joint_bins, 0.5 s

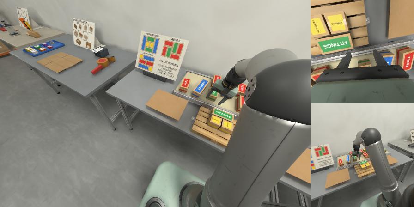R joints -30 21 -29 99 21 63 -3, 533 91 81, 0 14 -99, 8 99 14, 68. Torso joints 356. Base. Camera -2 188 550, 55 32 -78, 50 -86 0

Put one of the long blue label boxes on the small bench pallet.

111 176 132 52 118 157 184 158 128 128 128 128
